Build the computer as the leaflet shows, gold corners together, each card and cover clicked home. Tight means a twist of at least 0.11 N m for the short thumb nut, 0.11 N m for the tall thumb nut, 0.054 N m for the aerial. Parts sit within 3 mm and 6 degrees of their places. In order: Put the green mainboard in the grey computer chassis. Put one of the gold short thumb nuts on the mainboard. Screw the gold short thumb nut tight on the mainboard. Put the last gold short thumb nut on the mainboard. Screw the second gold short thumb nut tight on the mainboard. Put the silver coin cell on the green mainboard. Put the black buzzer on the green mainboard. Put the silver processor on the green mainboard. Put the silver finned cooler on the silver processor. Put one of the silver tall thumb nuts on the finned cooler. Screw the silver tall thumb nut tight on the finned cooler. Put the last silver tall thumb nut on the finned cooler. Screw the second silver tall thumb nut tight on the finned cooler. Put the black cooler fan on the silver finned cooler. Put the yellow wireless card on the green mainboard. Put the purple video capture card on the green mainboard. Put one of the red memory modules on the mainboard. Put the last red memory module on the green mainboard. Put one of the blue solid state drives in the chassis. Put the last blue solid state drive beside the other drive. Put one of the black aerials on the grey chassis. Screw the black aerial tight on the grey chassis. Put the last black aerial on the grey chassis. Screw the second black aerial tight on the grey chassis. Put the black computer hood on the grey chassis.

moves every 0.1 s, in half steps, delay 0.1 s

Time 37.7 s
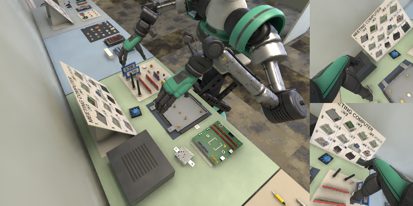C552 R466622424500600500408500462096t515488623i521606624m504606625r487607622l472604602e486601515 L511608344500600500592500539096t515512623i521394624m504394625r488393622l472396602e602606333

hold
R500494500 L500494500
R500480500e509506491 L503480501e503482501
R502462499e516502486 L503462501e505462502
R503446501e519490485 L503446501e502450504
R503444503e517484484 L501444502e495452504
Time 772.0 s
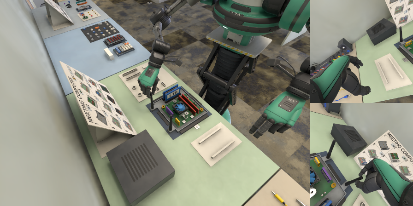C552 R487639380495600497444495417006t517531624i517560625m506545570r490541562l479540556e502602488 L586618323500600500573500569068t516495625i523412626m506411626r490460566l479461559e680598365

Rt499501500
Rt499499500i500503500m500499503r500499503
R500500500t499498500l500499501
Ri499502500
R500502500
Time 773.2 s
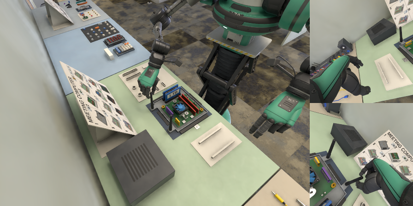C552 R487640380495600497444495417008t515530624i515563625m507543574r490540566l479539560e502602488 L586618323500600500573500569068t516495625i523412626m506411626r490460566l479461559e680598365

hold
R501500502
hold
R500502500
hold
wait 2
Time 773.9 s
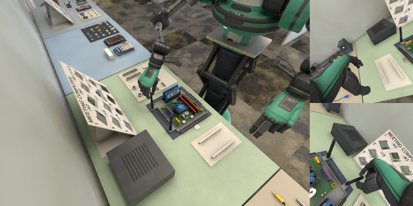C552 R487641380495600497444495417008t515530624i515563625m507543574r490540566l479539560e502602488 L586618323500600500573500569068t515495625i523412626m506411626r490460566l479461559e680598365

R500498500
R500496500
R500494500
hold
R501496502
R501496502
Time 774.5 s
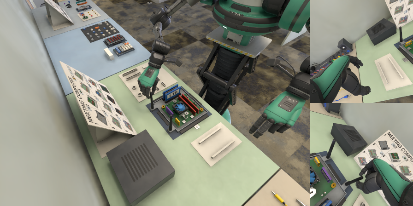C552 R487640380495600497444495417008t515530624i515563625m507543574r490540566l479539560e502602488 L586618323500600500573500569068t515495625i523412626m506411626r490460566l479461559e680598365

hold
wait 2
Rt500505500i501495500
hold
Ri501495500
Rt500504500i500495500
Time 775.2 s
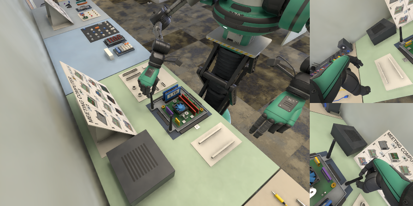C552 R487639381495600497444495417003t515533624i516560625m507543574r490540566l479539560e502602488 L586618323500600500573500569068t516495625i523412626m506411626r490460566l479461559e680598365

Rt500499500i500495500
Rt500501500i500497500
Rt500506498i501495498
R500500500t501511497i502491496m500500497r500500497l500500497
Rt501514496i502488495
Rt501513496m500500497r500500497
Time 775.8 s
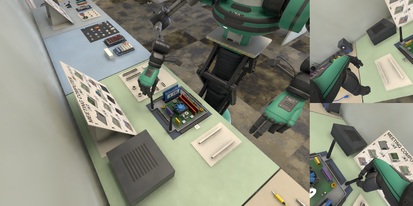C552 R487639381495600497444495417000t515535624i516556625m506544573r490540565l479539559e502602488 L586618323500600500573500569068t515495625i523412626m506411626r490460566l479461559e680598365

R500498500t501513496m500500497r500500497l501500498
Rm500500497r500500497l501501498
Rm500500497r500500497l501501498
Rm500500497r500500497l500500498
hold
Rm500500497r500501498l500500498
